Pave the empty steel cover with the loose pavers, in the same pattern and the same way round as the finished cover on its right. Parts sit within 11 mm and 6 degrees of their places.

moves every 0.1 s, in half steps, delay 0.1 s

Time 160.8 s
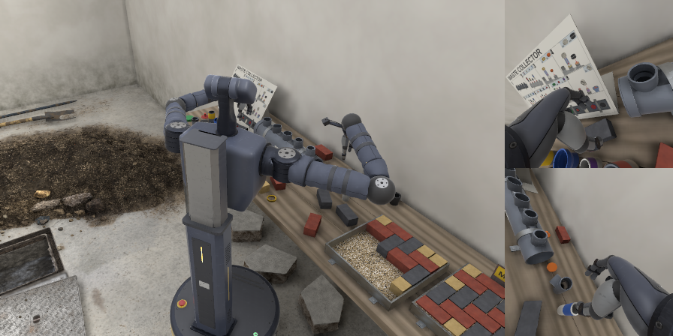C534 R603715599500600500542500591054t515512624i524581626m506581625r490540566l478539559e607689500 L491743735502600502441502419066t515493624i524413626m506412626r490460566l479461559e414699663

L469564529497512503500
L480554518499508502500
L487538512501506502500
L493520506
L498506501
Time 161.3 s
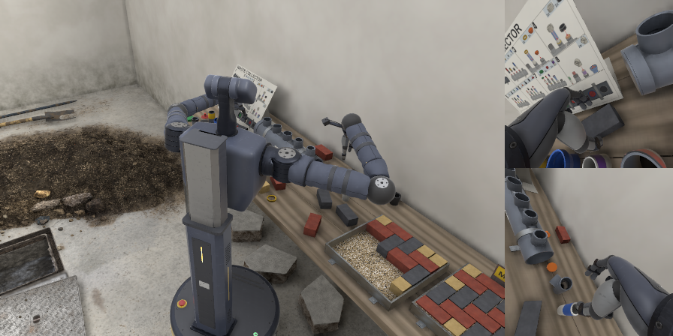C534 R603715599500600500542500591054t515512624i524581626m506581625r490540566l478539559e607689500 L485756740500600500435500424066t515493624i524413626m506412626r490460566l479461559e415704663

L499498498500500500500
L500498500
hold
hold
L500500500
L500504500
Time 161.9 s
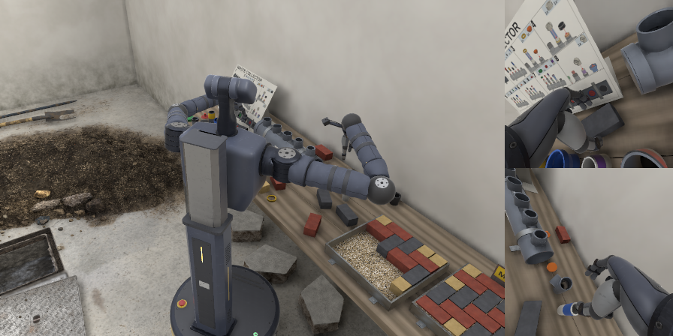C534 R603715599500600500542500591054t515512624i524581626m506581625r490540566l478539559e607689500 L485755740500600500435500424066t515493624i524413626m506412626r490460566l479461559e415704663

L500510500
L500512500
L500512500e500498500
L500510500
L498510501
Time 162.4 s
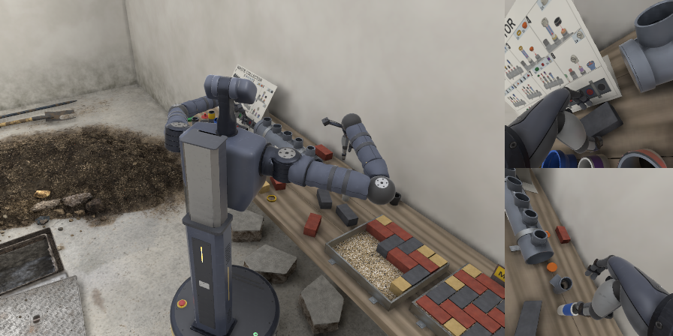C534 R603715599500600500542500591054t515512624i524581626m506581625r490540566l478539559e607689500 L485758740500600500435500424066t515493624i524413626m506412626r490460566l479461559e416705663

L500512500
L500512500500502500500
L500512500
L500512500
L502510499
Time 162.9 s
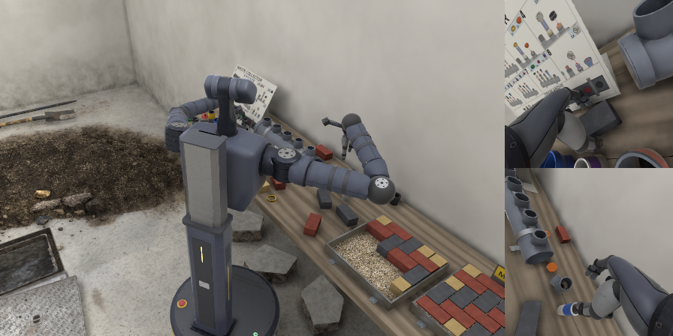C534 R603715599500600500542500591054t515512624i524581626m506581625r490540566l478539559e607689500 L485762740500600500435500424066t515493624i524413626m506412626r490460566l479461559e416706663

L502510499
L500512500
L500510500
L500506500
hold
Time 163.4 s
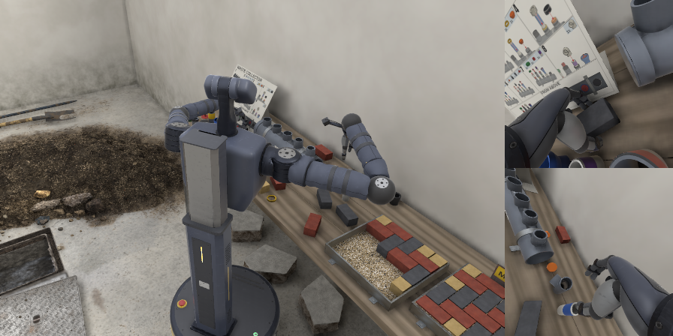C534 R603715599500600500542500591054t515512624i524581626m506581625r490540566l478539559e607689500 L486764740500600500435500424066t515493624i524413626m506412626r490460566l479461559e417708663

hold
Lt500494501i500504500m500505500
Lt500487501i500511500m500512500
Lt500488500i500511500m500512500
Lt500490500i500512500m500513500
Lt500498499i499501499m500501499
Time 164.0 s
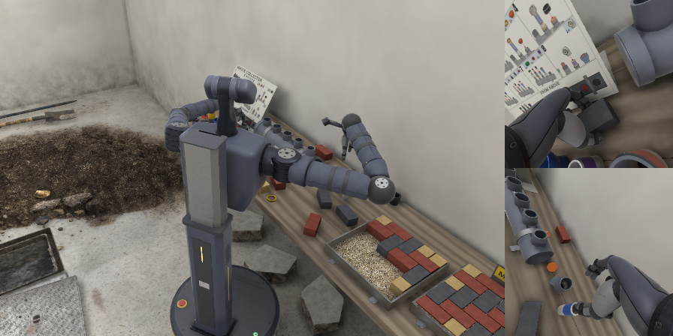C534 R603715599500600500542500591054t515512624i524581626m506581625r490540566l478539559e607689500 L485764740500600500435500424046t515484625i524423626m506423626r490460566l479461559e417708663

Lt502480496i499508498m500508497r500500498l500500498
Lt503463489i498516496m499515494r500500497
Lt504457484i498520495m499520492l501500497
Lt504459485m499520493r500500497
Lt504456483i498524494m500524492r500500497l501499498
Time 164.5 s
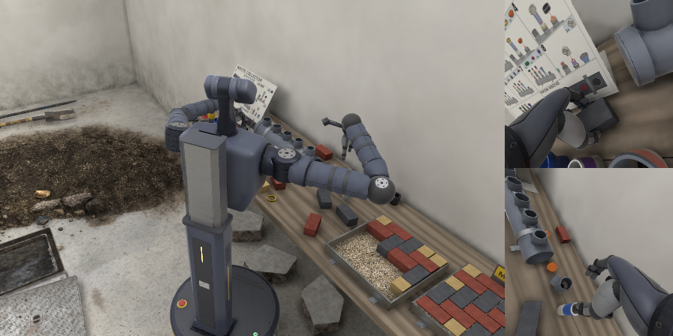C534 R603715599500600500542500591054t515512624i524581626m506581625r490540566l478539559e607689500 L485764740500600500435500424042t515481624i523424625m506424625r491460562l479460556e417708663

Lt504457483l500500498
Lr500500497l500500498
hold
Lt504458484i497523494m498523492r499499497l500499498
hold
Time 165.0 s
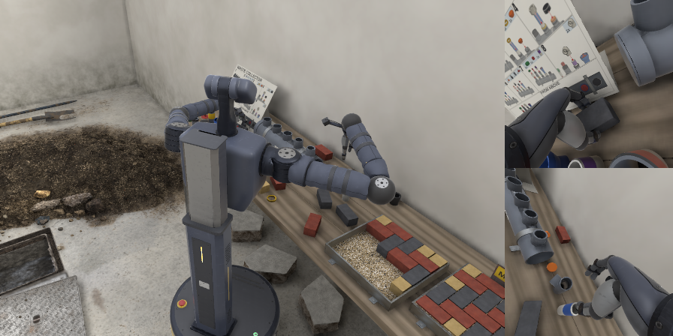C534 R603715599500600500542500591054t515512624i524581626m506581625r490540566l478539559e607689500 L485764740500600500435500424042t515482624i524425625m507425625r490460558l479460553e417708663

Lt504460486i498521495m499522493l500499498
Lm500521493r500499499
L498498499t504461486l500499499
Lt504462487i497520495r500499499l500499499
Lm498520493r500499499
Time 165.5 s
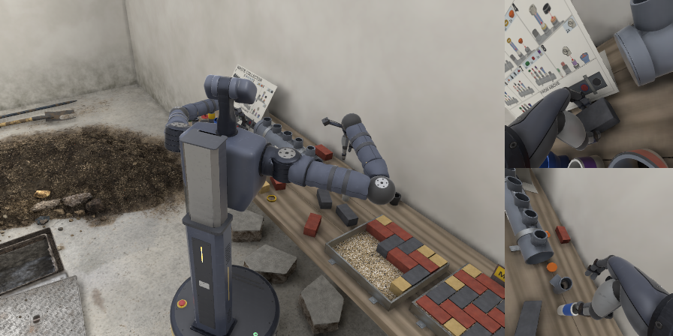C534 R603715599500600500542500591054t515512624i524581626m506581625r490540566l478539559e607689500 L485764740500600500435500424042t515482624i524425625m507425625r490458557l478458551e417708663

hold
hold
L500476500
L500454500
L500428500
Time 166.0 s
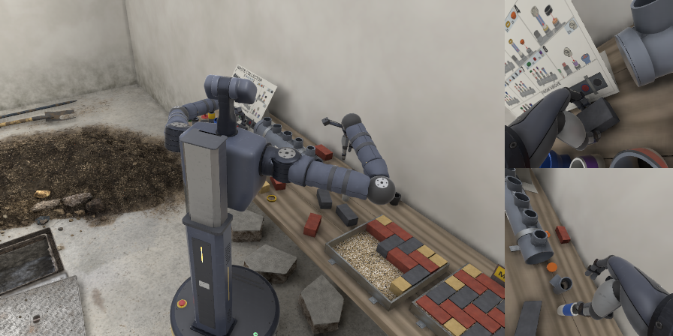C534 R603715599500600500542500591054t515512624i524581626m506581625r490540566l478539559e607689500 L485760740500600500435500424042t515482624i523425625m506425625r490458556l478458551e416706663

L499412498
L500398500e495454505
L502396499e499450504
L500396500e506452507
L499398498e505454503
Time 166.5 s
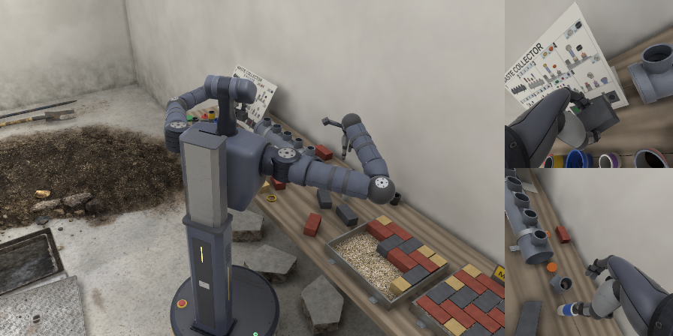C534 R603715599500600500542500591054t515512624i524581626m506581625r490540566l478539559e607689500 L485735740500600500435500424042t515482624i523425625m506425625r490458556l478458551e415695664

L502408491500504500500e504458501
L504422484500508500500
L505452480500512500500
L505478480500512500500
L503496487t502462487i499520495r500499500
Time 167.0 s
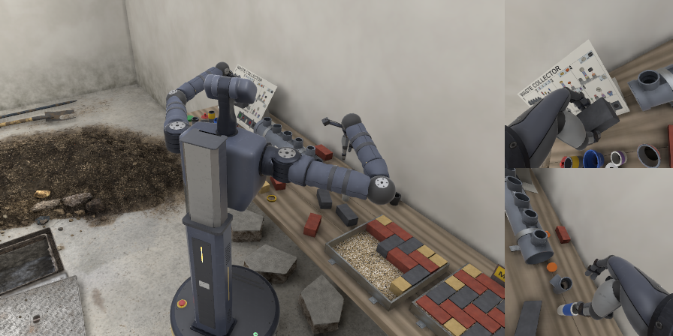C534 R603715599500600500542500591054t515512624i524581626m506581625r490540566l478539559e607689500 L486719737500600500429500429042t515482624i523425625m506425625r490458556l478458551e415688664

L501498496500502500500
hold
hold
hold
B499500496
B497500490
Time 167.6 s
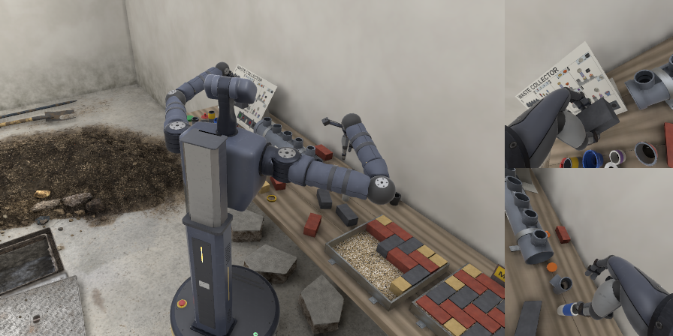C534 R603715599500600500542500591054t515512624i524581626m506581625r490540566l478539559e607689500 L486719736500600500428500430042t514482624i524425625m506425625r490457556l478458551e415688664

B496500481
B494500473
R501500496 L505494496500502500500 B492500465
R501500496 B490500458
B489501452
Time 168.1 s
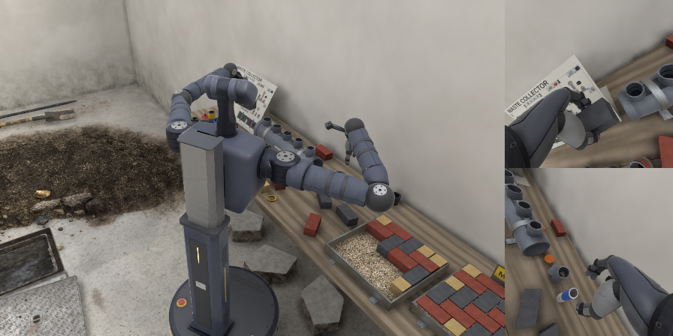C534 R606715584500600500550500587054t515512624i524581626m506581625r490540566l478539559e599689482 L503719731500600500422500438042t514482624i524425625m506425625r490457556l478458551e427688667

B487501446
L501496497 B486501441
R500498496 B485501436
L501496497 B484501430
B482501426
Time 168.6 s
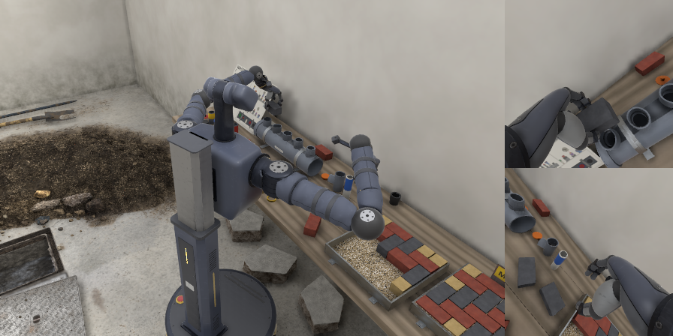C534 R608715547500600500568500574054t515512624i524581626m506581625r490540566l478539559e578689448 L540719714500600500410500456042t514482624i524425625m506425625r490457556l478458551e452688668

Lt504463488 B481501423
B481501420
B481502418
R499500499 B480502416
L500496497 B480502417
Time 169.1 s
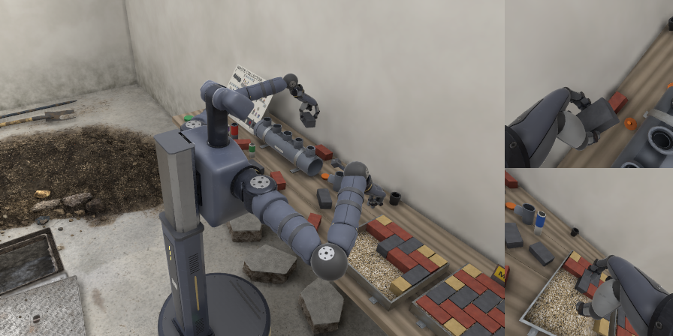C534 R597715499500600500586500550054t515512624i524581626m506581625r490540566l478539559e538689413 L582719678500600500401500485042t514482624i524425625m506425625r490457556l478458551e485688660

B481502417
B481502418
B481502420
B481502423
B482502425
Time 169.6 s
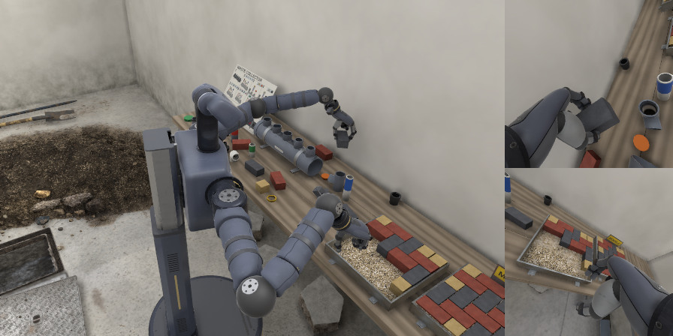C534 R572715454500600500598500521054t515512624i524581626m506581625r490540566l478539559e490689391 L612719629500600500401500516042t514482624i524425625m506425625r490457556l478458551e514688642

B483501429
L499496502 B484501434
B485501438
R500500502 B487501442
L498496502 B489501449
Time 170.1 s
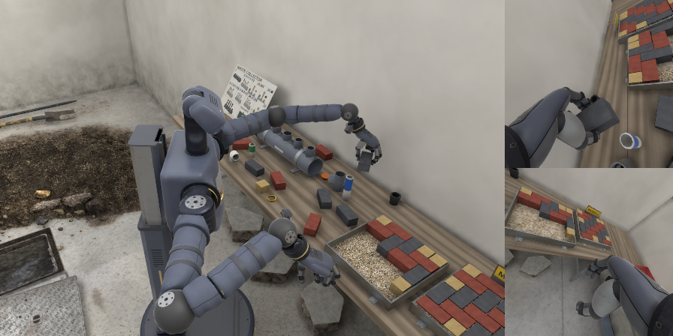C534 R541715425500600500600500496054t515512624i524581626m506581625r490540566l478539559e447689385 L625719585500600500409500540042t514482624i524425625m506425625r490457556l478458551e532688622

B490501456
R502498502 B491501463
B493501470
R500498502 L498496502 B495501477
B497501485
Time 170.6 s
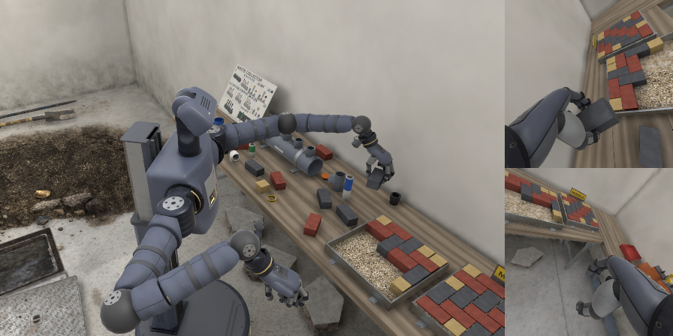C534 R521715413500600500598500482054t515512624i524581626m506581625r490540566l478539559e425689385 L627719558500600500415500553042t514482624i524425625m506425625r490457556l478458551e540688610

R502500502 L500498504 B498501492
B499501492
B500501480
R496500498 L498496496 B501501462
B500501446
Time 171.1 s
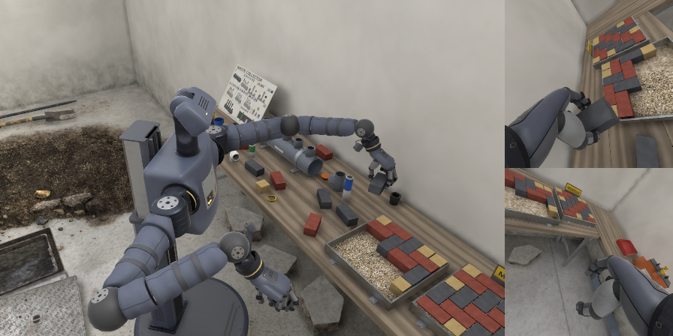C534 R515714409500600499597500476054t515512624i524581626m506581625r490540566l478539559e416689387 L628719549500600500418500558042t514482624i524425625m506425625r490457556l478458551e545688604

L497494490 B500501437
R495500497 B500501434
R496498501 B500501435
B500501441
B501501452
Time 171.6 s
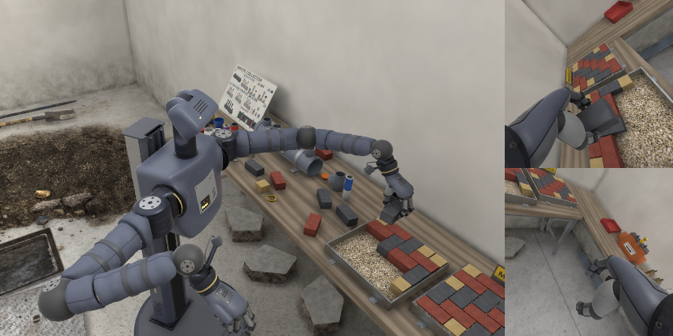C534 R484715393500600500589500454054t515512624i524581626m506581625r490540566l478539559e383689396 L627719502500600500434500575042t514482624i524425625m506425625r490457556l478458551e560688575

B501501467
R503500501 L501498504 B501501484
R503498503 L501498508t505463488
hold
hold
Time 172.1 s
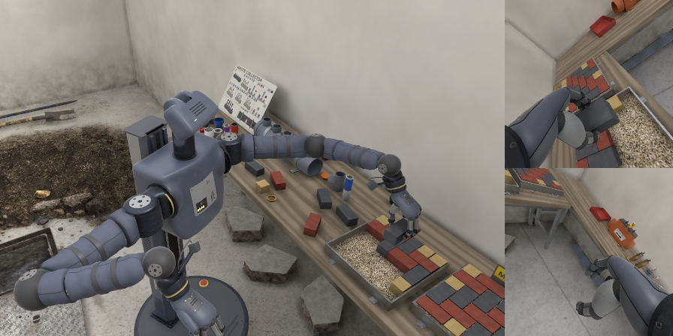C534 R474715390500600500585500447054t515512624i524581626m506581625r490540566l478539559e376689399 L625719487500600500441500581042t515482624i524425625m506425625r490457556l478458551e563688568

hold
hold
hold
hold
L490502487500506500500 B500500500
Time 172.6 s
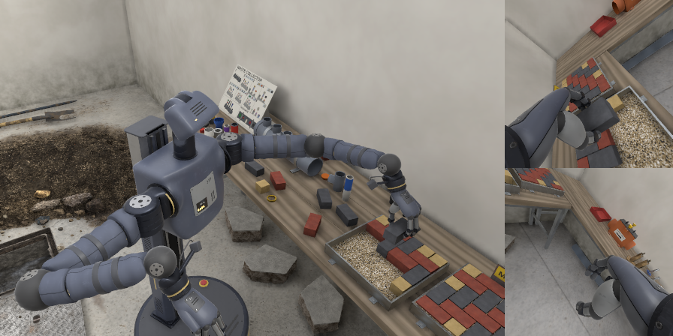C534 R474715390500600500585500447054t515512624i524581626m506581625r490540566l478539559e376689399 L625719488500600500441500580042t516482625i524425625m506425625r490457556l478458551e563688568

L482510473500510500500
L482532473500508500500
L490556487500504500500t502462487
L497576497500502500500
L501582502
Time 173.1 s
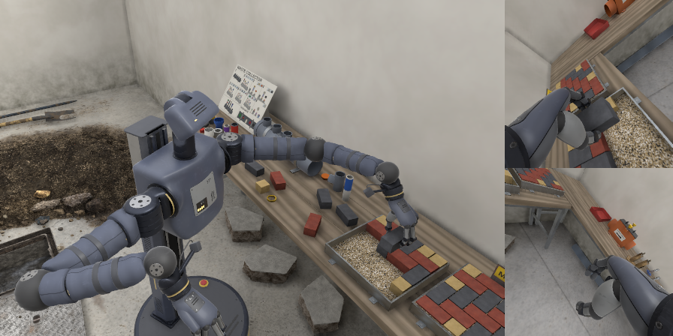C534 R474715390500600500585500447054t515512624i524581626m506581625r490540566l478539559e376689399 L622729483500600500445500584042t515482624i524425625m506425625r490457556l478458551e563694567

L498576501
L497566499e497528503
L497550499e497518503
L501536502e498512501
L501516502
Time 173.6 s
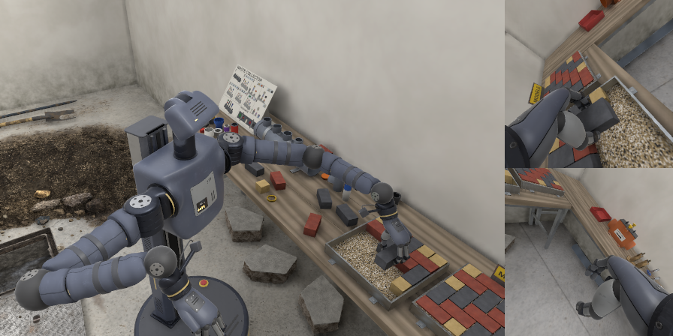C534 R474715390500600500585500447054t515512624i524581626m506581625r490540566l478539559e376689399 L622748483500600500445500584042t515482624i524425625m506425625r490457556l478458551e563702567

hold
L497496499
hold
hold
hold
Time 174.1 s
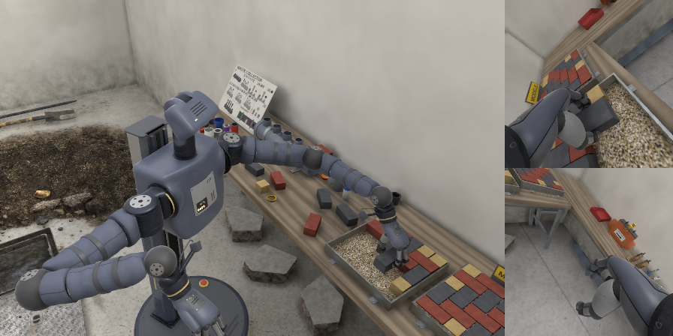C534 R474715390500600500585500447054t515512624i524581626m506581625r490540566l478539559e376689399 L623749483500600500445500584042t515482624i524425625m506425625r490457556l478458551e563702567

L498510501
L500524500
L500536500
L503536501
L502534504
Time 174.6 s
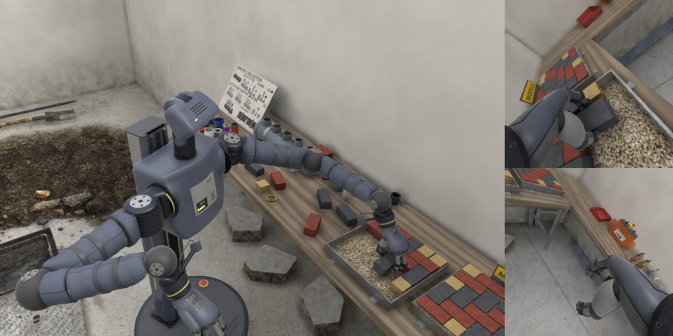C534 R474715390500600500585500447054t515512624i524581626m506581625r490540566l478539559e376689399 L623757483500600500446500584042t515482624i524425625m506425625r490457556l478458551e562705567

L503528503t502471492i498515497m500516495
L500518500t501490499i499505500m500506499
L500506500t500501500i500499500m500499500
Lt500502500i500498500m500498500
L498498501497500499500t500502500i500496500m500496500
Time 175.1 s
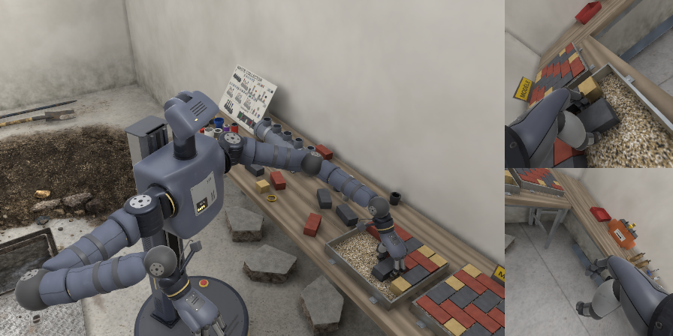C534 R474715390500600500585500447054t515512624i524581626m506581625r490540566l478539559e376689399 L623761483500600500445500584047t515485625i524423625m506423626r490457556l478458551e562708566

L498494501487500490500t500503500i500496500m500496500
L499488503476500484500t500506499i500494500m500494500r500501502l500500502
L499484503470500480500t501504499i500497500m500498500r500502506l501502505
L502484499471500482500t501501500i500499500r500501504l501503505
L505490491482500488500t500498500i500501500l501502505
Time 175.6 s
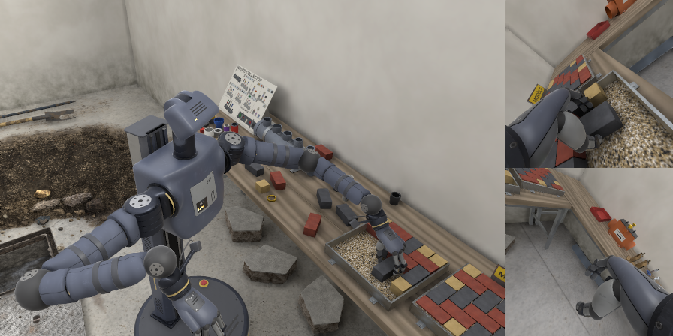C534 R474715390500600500585500447054t515512624i524581626m506581625r490540566l478539559e376689399 L624758482513597480447524581058t515491624i524418626m506418626r490459561l479460555e560711577

L510496483r500502503l500500503
L512500477t500495500r500502504l500500502
L514500477t500494501l500500502e505494472
L512500482498500501500r500500502
L511498485t500494500
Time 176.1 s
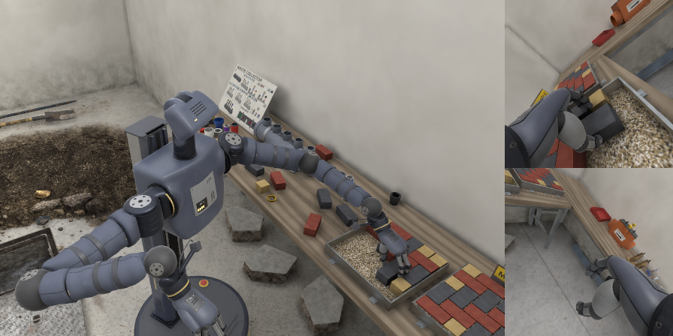C534 R474715390500600500585500447054t515512624i524581626m506581625r490540566l478539559e376689399 L627757477515596477448528580055t515489625i524418626m506419626r490461565l478461559e560711572

Lr500499501
hold
Lt500496500
L500500500
hold
L500494500
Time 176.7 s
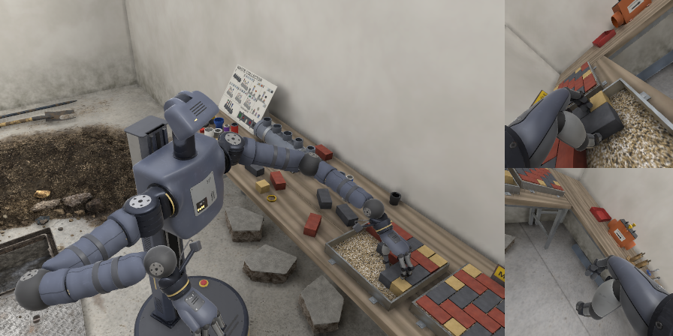C534 R474715390500600500585500447054t515512624i524581626m506581625r490540566l478539559e376689399 L628757476515596476448528580053t515487625i524418626m506419626r490460566l479461559e560712571

L499474503t501497499
L493456509t501498499
L479452528503500501500
L465458550505500502500t500502500
L454460565506500504500t500503501
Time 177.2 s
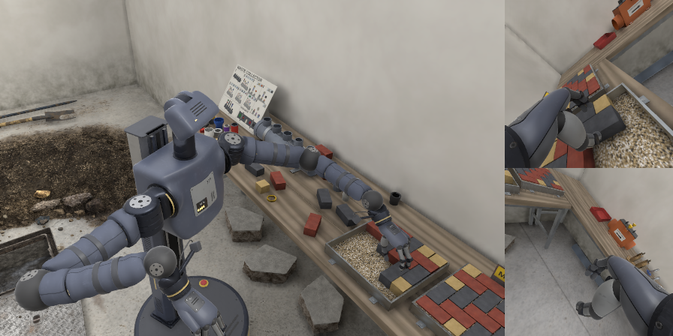C534 R474715390500600500585500447054t515512624i524581626m506581625r490540566l478539559e376689399 L623748482515596478447526581051t515485624i524419626m506419626r490460566l479461559e560707579

L449460574507500506500
L448458576507500506500e480466580
L445456575507502506500
L445456575507502506500
L445458575508500508500
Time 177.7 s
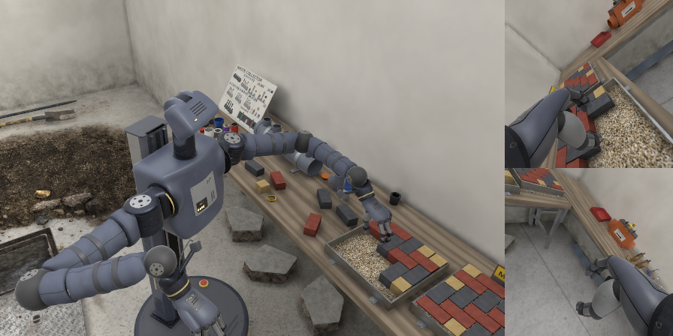C534 R474715390500600500585500447054t515512624i524581626m506581625r490540566l478539559e376689399 L609737502511598484447519582054t515488625i524419626m506419626r490460566l479461559e554700601

L445458575508500508500
L445458575509500505500
L446458577509502505500
L446456577507502506500
L445458575507500506500
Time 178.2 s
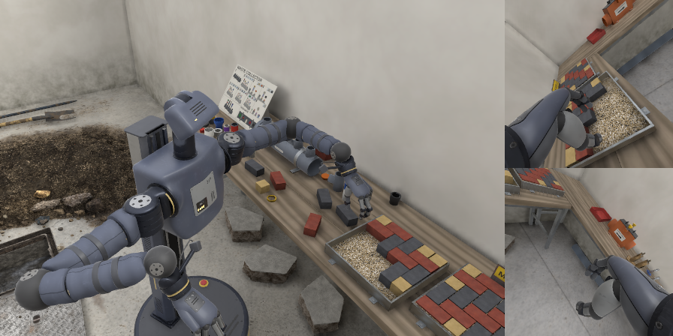C534 R474715390500600500585500447054t515512624i524581626m506581625r490540566l478539559e376689399 L594725523507599491446512583054t515488625i524419626m506419626r490460566l479461559e542693618

L445458575507500506500
L446458577508500508500
L448460576508502508500
L450472571507502506500
L453484563506500504500
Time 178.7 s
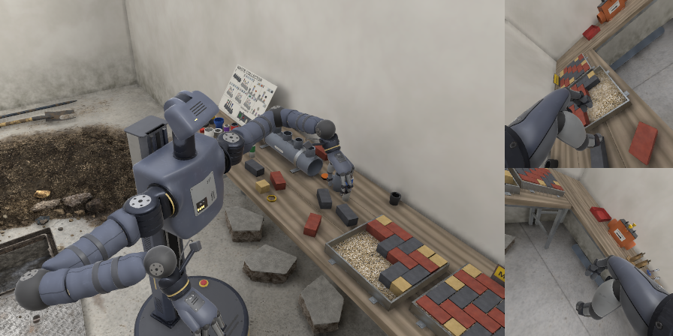C534 R474715390500600500585500447054t515512624i524581626m506581625r490540566l478539559e376689399 L580715544502600497446504584054t515488625i524419626m506419626r490460566l479461559e527688632

L463492551506500504500
L474498537
L488500518
L498500505501500502500
hold
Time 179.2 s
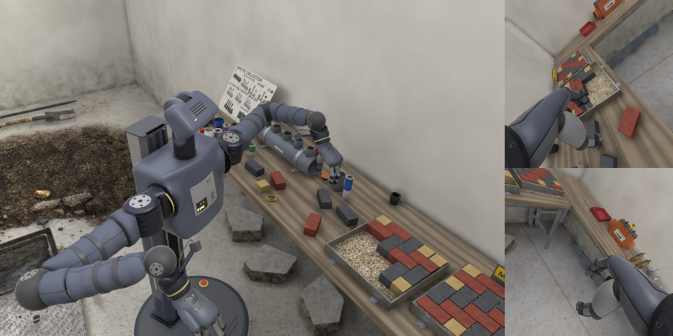C534 R474715390500600500585500447054t515512624i524581626m506581625r490540566l478539559e376689399 L574714552501600499446501584054t515488625i524419626m506419626r490460566l479461559e518687637

hold
hold
hold
B501500502
B503500508
B506500517
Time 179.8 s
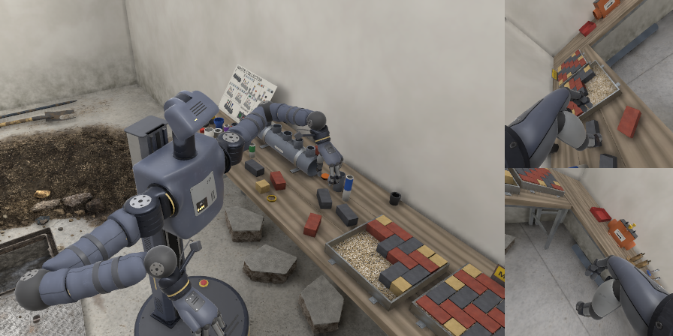C534 R476715390500600500585500448054t515512624i524581626m506581625r490540566l478539559e377689398 L574714553500600500445500583054t515488625i524419626m506419626r490460566l479461559e518687637

B509500526
R504500500 L501502502 B512500534
B515501541
B518501548
B521501554
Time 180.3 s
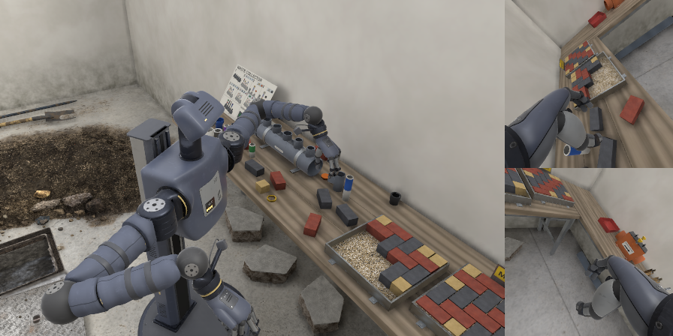C534 R500714393500600500592500460054t515512624i524581626m506581625r490540566l478539559e402689388 L575714568500600500434500575054t515488625i524419626m506419626r490460566l479461559e508687644

B523501560
R502500502 L500500502 B524501566
B526502571
B527502576
B528502578
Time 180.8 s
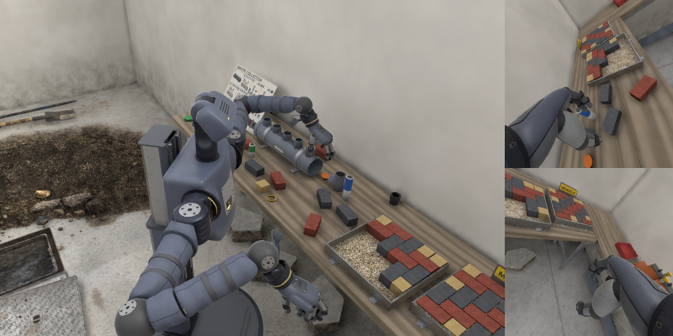C534 R544715408500600500599500485054t515512624i524581626m506581625r490540566l478539559e450689378 L571714597500600500417500556054t515488625i524419626m506419626r490460566l479461559e487687653

B529502579
B530502581
L500500502 B531502583
B530503583
B529503582
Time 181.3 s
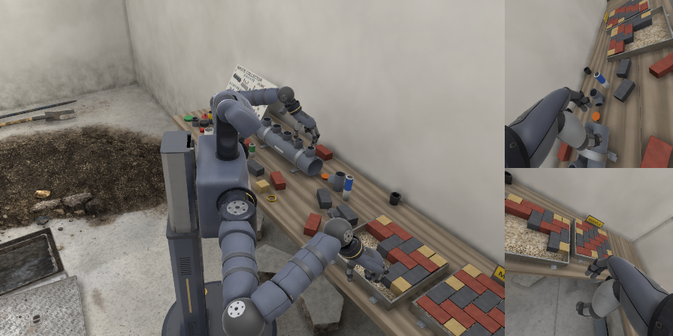C534 R590715440500600500599500516054t515512624i524581626m506581625r490540566l478539559e510689383 L558714628500600500404500528054t515488625i524419626m506419626r490460566l479461559e460687656

B529502578
B528502573
B526502572
B524502569
B523502562
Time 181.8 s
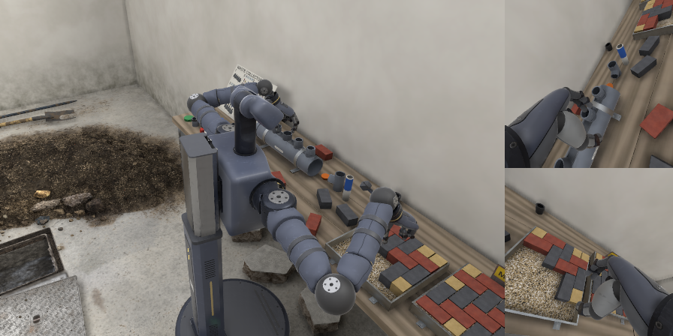C534 R620715481500600500591500543054t515512624i524581626m506581625r490540566l478539559e560689403 L538714652500600500400500500054t515488625i524419626m506419626r490460566l479461559e436687651

B521502556
L501500498 B518501549
B515501542
B513501535
B510501528
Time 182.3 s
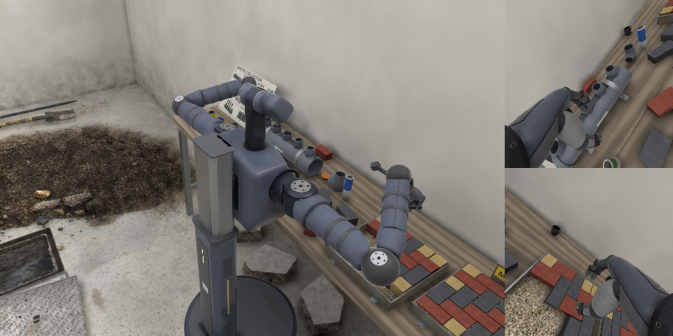C534 R634715510500600500582500558054t515512624i524581626m506581625r490540566l478539559e588689422 L522714664500600500402500482054t515488625i524419626m506419626r490460566l479461559e423687645

R499500499 L500500500 B506501519
R499500496 B503501512
L501498496 B501501508
L501498499 B500501512
B500501523
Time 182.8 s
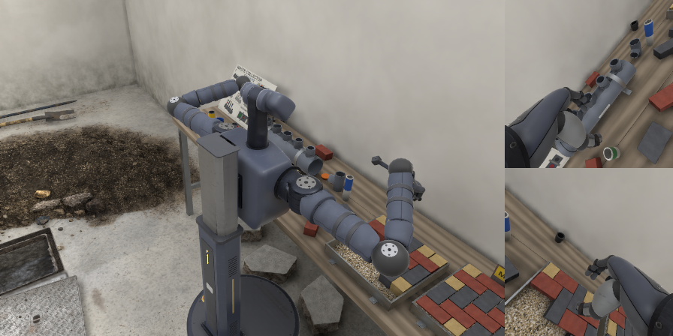C534 R636715517500600500579500561054t515512624i524581626m506581625r490540566l478539559e594689427 L518714666500600500403500478054t515488625i524419626m506419626r490460566l479461559e419687643

L499500501 B500501536
R500500503 B500501547
L496500501 B500501556
R500500503 B500501564
B500501570
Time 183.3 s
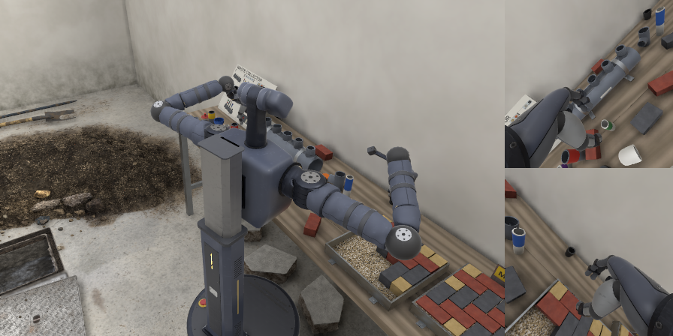C534 R635715543500600500566500575054t515512624i524581626m506581625r490540566l478539559e610689447 L492714667500600500408500460054t515488625i524419626m506419626r490460566l479461559e399687627

B499501574
B499501577
B499501578
B500501577
B500501572
